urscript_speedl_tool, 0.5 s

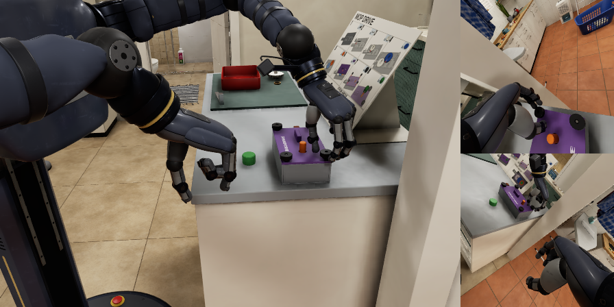R -46 280 449, 0 100 0, 90 0 43, 27, tips 15 17 124, 15 75 125, 6 43 74, -10 41 66, -21 39 59. L 176 335 663, 0 100 1, -63 -1 77, 32, tips 15 -23 124, 24 -70 125, 6 -71 126, -10 -41 66, -21 -39 58. Base. Camera 1286, -2 45 89, 100 4 0

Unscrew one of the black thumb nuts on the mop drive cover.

speedl(in_tool([0.000, 0.000, 0.000, 0.00, 0.00, 0.00]), a=5) # right
rq_move(184) # right
set_thumb([0.000, 0.000, 0.000]) # right
set_index([0.000, 0.000, 0.000]) # right
set_middle([0.000, 0.000, 0.000]) # right
set_ring([0.000, 0.000, 0.000]) # right
set_little([0.000, 0.000, 0.000]) # right
speedl(in_tool([0.001, -0.002, -0.001, 0.01, 0.00, 1.34]), a=5) # left
rq_move(170) # left
set_thumb([0.000, 0.000, 0.000]) # left
set_index([0.000, 0.000, 0.000]) # left
set_middle([0.000, 0.000, 0.000]) # left
set_ring([0.000, 0.000, 0.000]) # left
set_little([0.000, 0.000, 0.000]) # left
set_base([0.000, 0.000, 0.000])
